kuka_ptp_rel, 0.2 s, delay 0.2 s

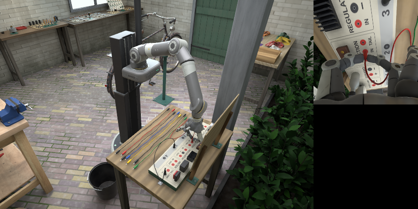R joints 7 63 -24 76 15 57 145, 662 -245 63, -2 1 -100, -94 34 2, 5, tips 0 -16 157, 30 117 163, 0 12 159, -30 117 164. Torso joints 890. Base. Camera 973 -1177 1039, -43 68 -59, 84 54 1

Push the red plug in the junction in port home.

PTP_REL {A1 0.11, A2 0.61, A3 0.11, A4 -0.34, A5 0.27, A6 -0.31, A7 0.03}
GRIP(0.0)
SET_index({index_x 0.0, index_y -4.9, index_z 2.6})
SET_ring({ring_x 0.0, ring_y -4.2, ring_z 2.1})
